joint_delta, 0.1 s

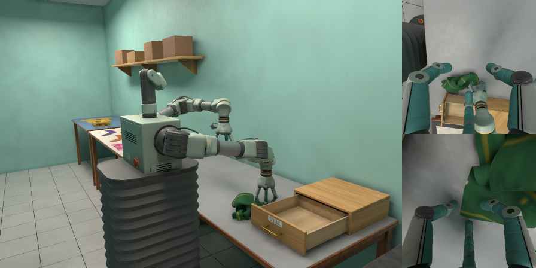R joints 80 13 -109 55 -108 79 97, 609 -116 15, 0 0 -100, -25 97 0, 47, tips 0 -32 147, 28 16 146, -27 16 147. L joints 104 27 -95 98 -113 109 77, 501 107 279, 1 0 -100, 74 67 0, 73, tips 0 45 147, 39 -22 147, -39 -22 147. Torso joints 410. Base. Camera -449 -1204 691, 51 84 -20, 85 -52 -3

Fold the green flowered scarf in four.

R498498500495500499497501t500501500i499500500m501500500 L500500500499500500499501t500500500i500499500m500500500
